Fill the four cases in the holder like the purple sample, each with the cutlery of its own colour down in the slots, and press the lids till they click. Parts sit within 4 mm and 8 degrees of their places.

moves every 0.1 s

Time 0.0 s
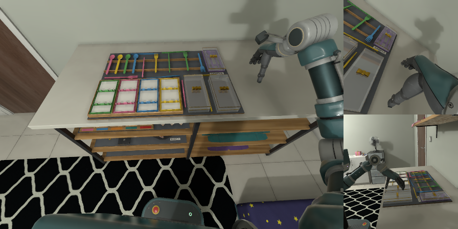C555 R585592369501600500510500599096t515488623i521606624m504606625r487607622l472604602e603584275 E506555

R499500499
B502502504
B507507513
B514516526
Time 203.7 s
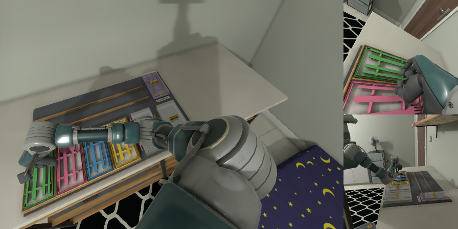C555 R381638287498600499400498494004t517533606i519561608m506544570r490539561l479540555e482616310 E444555

R505490504501519499500m500500505r500500502l500500503
R505490505500519499500r500500502l500500503
R505489505500519499500r500500502e495497500
R505489504501519499500r500500502e493492506
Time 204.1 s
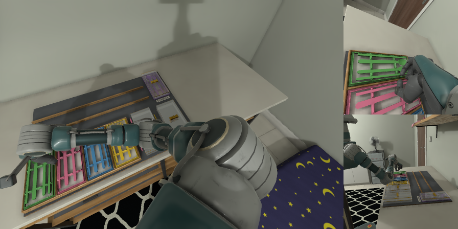C555 R383633290498600499402499521004t517533606i519561608m506544574r490539564l478540559e481617308 E444555

R505489504501519499500r500501501e491491506
R505490504501519499500r500501501l500500501e490494500
R504490504500519499500r500501501
R503493503500515499500
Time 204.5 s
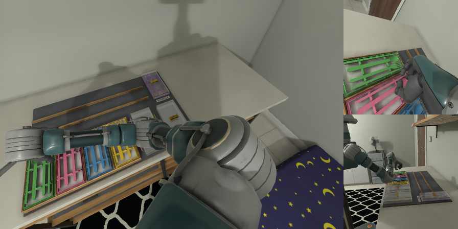C555 R384629292499600499411500546004t517533606i519561608m506544574r490540566l478540560e478615308 E444555

R502497501
hold
hold
hold
R500497499e498494500
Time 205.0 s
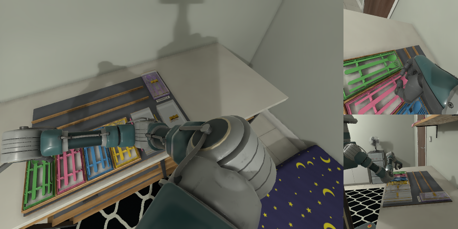C555 R385628292500600500413500549004t517533606i519561608m506544574r490540566l478540560e477615308 E444555

R500489499e498487500
R500481499e498479501
R501475498e497475501
R501473498e496474501
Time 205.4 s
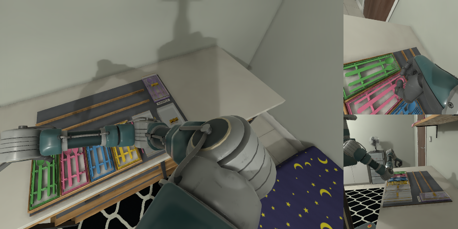C555 R385628292500600500413500549004t517533606i519561608m506544574r490540566l478540560e477614308 E444555

R500475499e496475501
R500478499e497476500
R500479499e498476500
R501479498e498476500
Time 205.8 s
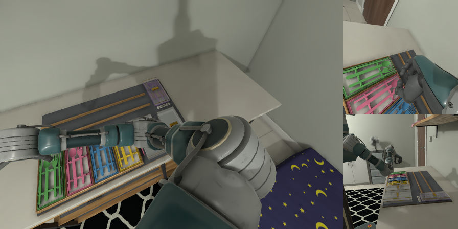C555 R385627292500600500413500549004t517533606i519561608m506544574r490540566l478540560e477615308 E444555

R500480498e498476500
R500480498e499476500
R500484499e500477500
R501491499e500484500
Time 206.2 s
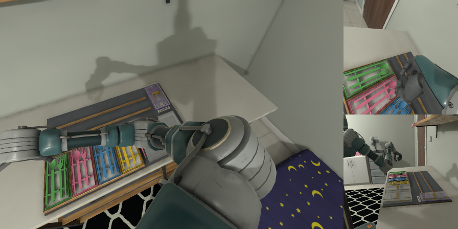C555 R385628292500600500413500549004t517533606i519561608m506544574r490540566l478540560e477615308 E444555

R501498499
hold
hold
hold
R501499499t500499501
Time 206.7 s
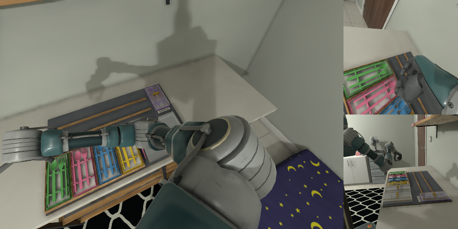C555 R385629292500600500413500549004t517533606i519561608m506544574r490540566l478540560e478615307 E444555

R508499502500502500500t500493501i499506500e503495509
R517500506500504500500t500492502i499507500e510494518
R529503512500506500500e520499520
R538508515500508500500t499498499
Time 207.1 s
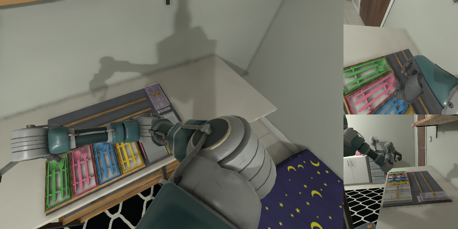C555 R391629295500600500415500553015t517526608i518567608m506544574r490540566l478540560e482614313 E444555

R546512519500509500500t500499499
R551515521501510499500
R553517522501511499500
R553517522500511499500
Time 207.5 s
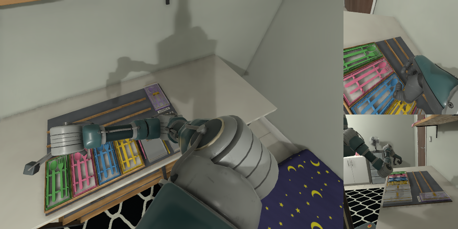C555 R411634304500600500423500564016t517525607i518568608m506544574r490540566l478540560e500619317 E444555

R553518521500511500500e554501511
R552518522500511500500e555496511
R552519522500511499500
R552519521500510499500e556494502
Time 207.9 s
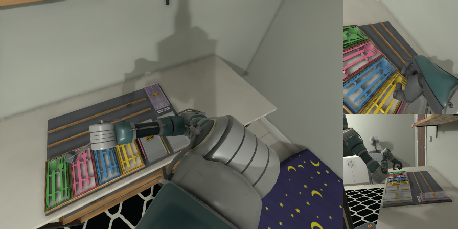C555 R432641313500600500434500575016t517525607i518568608m506544574r490540566l478540560e523619321 E444555

R552520521500510499500
R552520521500511500500
R552521522501511500500
R551521520501510500500
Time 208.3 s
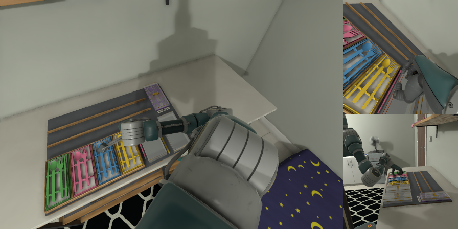C555 R453649322499600500446500584016t517525607i518568608m506544574r490540566l478540560e547613321 E444555

R545520518501509499500
R538518515500508499500
R528516511500506500500
R519514508500504500500
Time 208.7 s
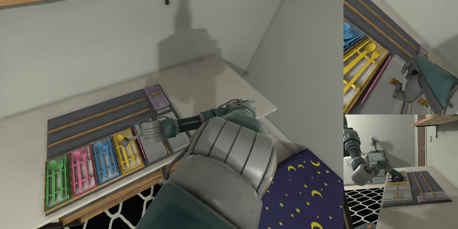C555 R468656329500600500455500589016t517525607i518568608m506544574r490540566l478540560e561603321 E444555

R509509503
R503504501
hold
hold
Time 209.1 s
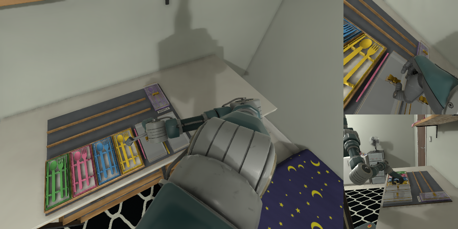C555 R471658330500600500457500590016t517525607i518568608m506544574r490540566l478540560e563602321 E444555

R500507498
R500514497e500500500
R501519497
R500517499
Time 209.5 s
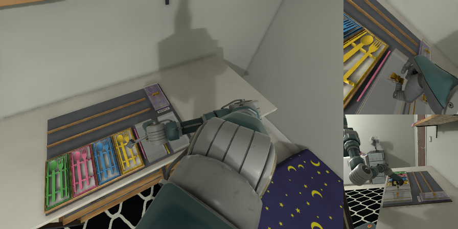C555 R471664330500600500456500590016t517525607i518568608m506544574r490540566l478540560e563603320 E444555

R500513498
R500508499
R500504499
hold
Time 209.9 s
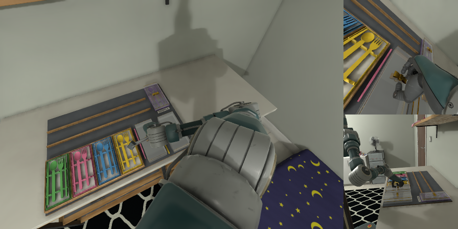C555 R471666330500600500456500590016t517525607i517568608m506544574r490540566l478540560e563604318 E444555

hold
Ri499501500
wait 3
R500503500
hold
R500503499
hold
hold
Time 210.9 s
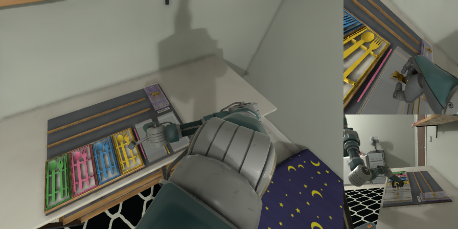C555 R471667330500600500457500590016t517525607i517568607m506544574r490540566l478540560e563604318 E444555

Rt500505500i500496501
hold
Ri500495501
Rt500502500i500495500
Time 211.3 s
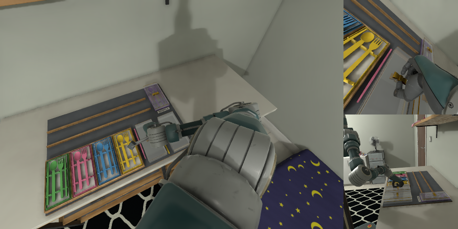C555 R471667330500600500457500590010t517529607i518565608m506544574r490540566l478540560e563604318 E444555

Ri501495500
Rt500497500i501495500
Ri501495500
Ri500495501
